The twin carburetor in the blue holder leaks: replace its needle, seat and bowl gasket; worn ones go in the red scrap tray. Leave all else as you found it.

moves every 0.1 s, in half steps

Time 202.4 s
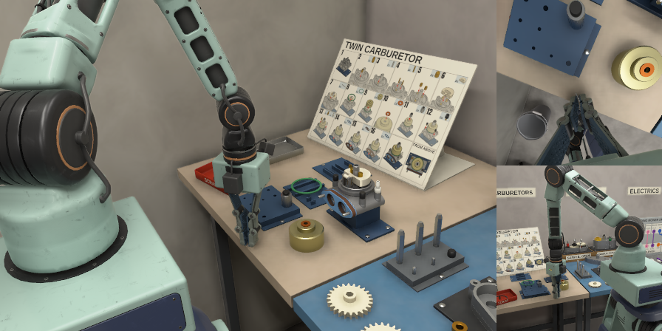C527 R485645460500600501591500459006e451495447

hold
hold
R496500502
R494500505500504500500
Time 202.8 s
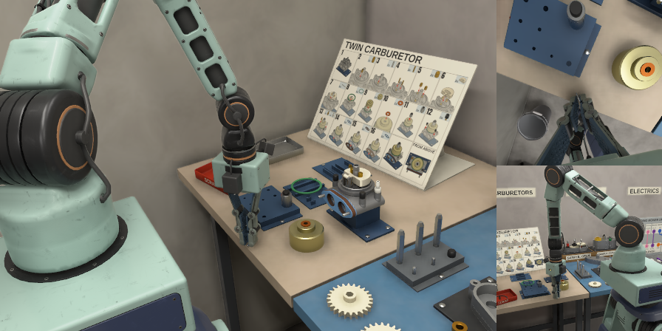C527 R484645460500600501591500459006e451496447

R494500505500526500500
R494500503498554498500
R496500502498576498500
R496500504500584500500
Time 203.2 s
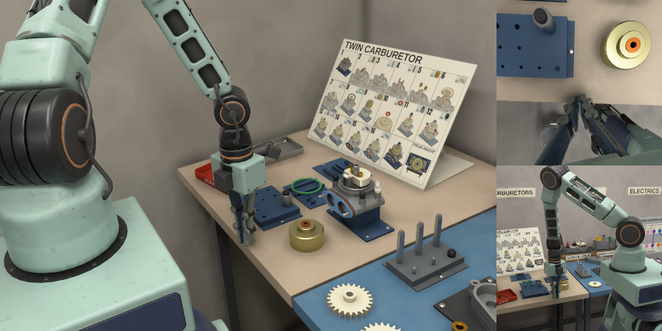C527 R483645461500600500565500424006e444498450

R500500502500556500500
hold
hold
R500500500500500500500
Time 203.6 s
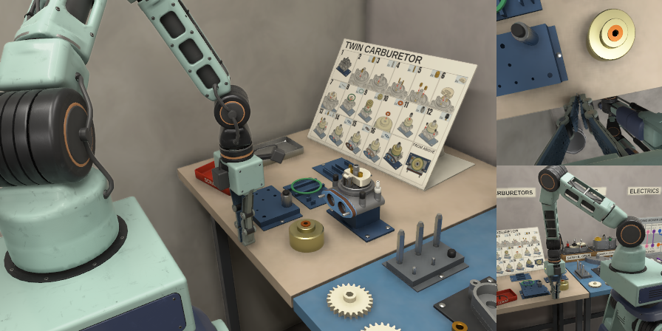C527 R483645461500600500551500414006e442499451

hold
hold
R500494500
R500490500
hold
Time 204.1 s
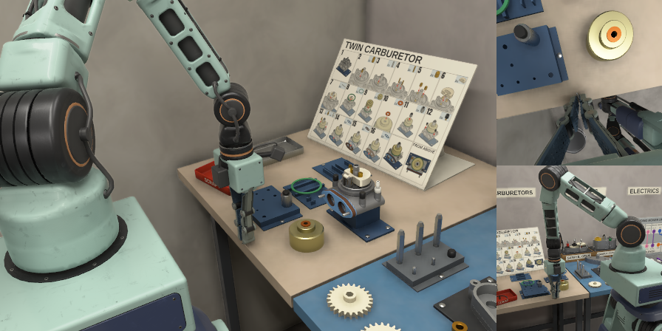C527 R483644462500600500551500414006e441498451

R500498498
R493500493
R485500490
R481502488
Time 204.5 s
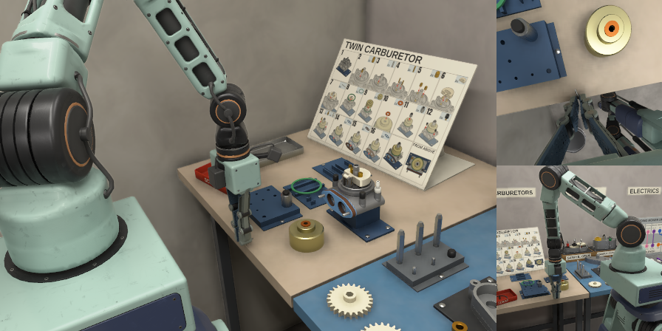C527 R481644460500600500551500414006e441497450

R483502488
R491500493
hold
hold
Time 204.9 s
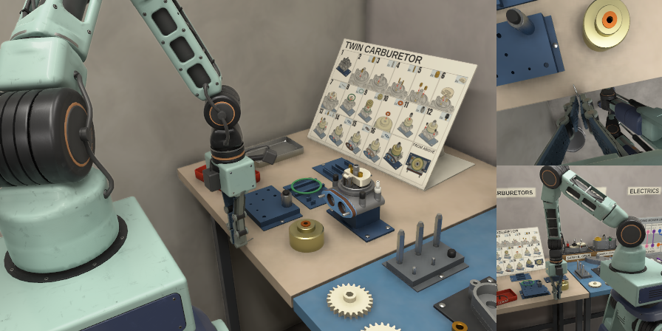C527 R479644459500600500551500414006e440496449

R498502500500506500504
R496502498500510500500
R496502498500508500500
hold
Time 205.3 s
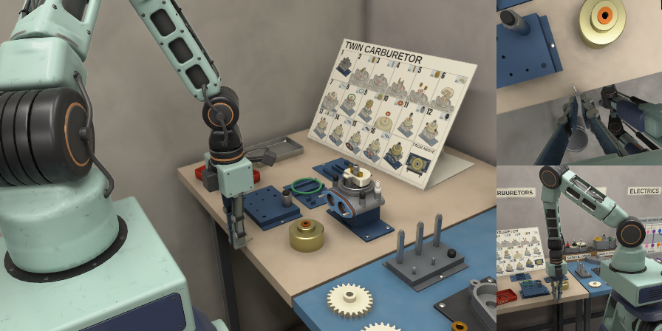C527 R479644458500600500546500411010e440496450

R500504500
R500506500
R500508500e512502501
R500508502
